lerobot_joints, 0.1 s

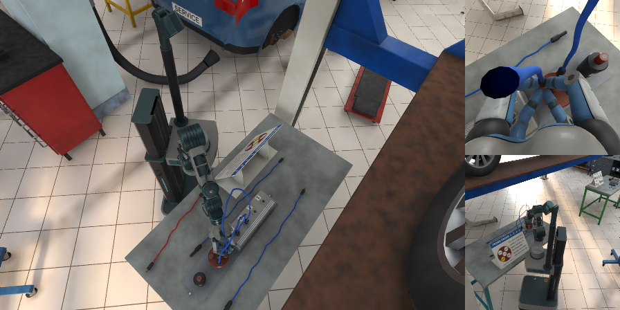R joints 89 -27 9 131 2 0 143, 269 -573 123, 27 -58 -77, -83 26 -49, 10, tips 0 -20 155, 19 0 155, 0 9 150, -8 0 149. Torso joints 585. Base. Camera 264 -809 1363, 1 52 -86, 100 6 4
{"j1.pos": 88.6, "j2.pos": -27.0, "j3.pos": 9.4, "j4.pos": 130.8, "j5.pos": 2.4, "j6.pos": 0.1, "j7.pos": 142.8, "grip.pos": 6, "thumb_x.pos": 0.0, "thumb_y.pos": -20.1, "thumb_z.pos": 155.1, "index_x.pos": 19.2, "index_y.pos": 0.0, "index_z.pos": 155.4, "middle_x.pos": 0.0, "middle_y.pos": 9.1, "middle_z.pos": 149.9, "ring_x.pos": -8.2, "ring_y.pos": 0.0, "ring_z.pos": 149.5, "t1.pos": 585.1, "forward.pos": 0.0, "left.pos": 0.0, "turn_left.pos": 0.0}

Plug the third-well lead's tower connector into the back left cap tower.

{"j1.pos": 88.2, "j2.pos": -26.9, "j3.pos": 10.2, "j4.pos": 130.9, "j5.pos": 2.8, "j6.pos": -0.6, "j7.pos": 142.7, "grip.pos": 0, "thumb_x.pos": 0.0, "thumb_y.pos": 1.3, "thumb_z.pos": 143.7, "index_x.pos": -17.8, "index_y.pos": -2.0, "index_z.pos": 127.4, "middle_x.pos": 0.0, "middle_y.pos": -12.7, "middle_z.pos": 134.1, "ring_x.pos": 12.7, "ring_y.pos": 0.0, "ring_z.pos": 133.5, "t1.pos": 585.1, "forward.pos": 0.1, "left.pos": 0.0, "turn_left.pos": 0.0}
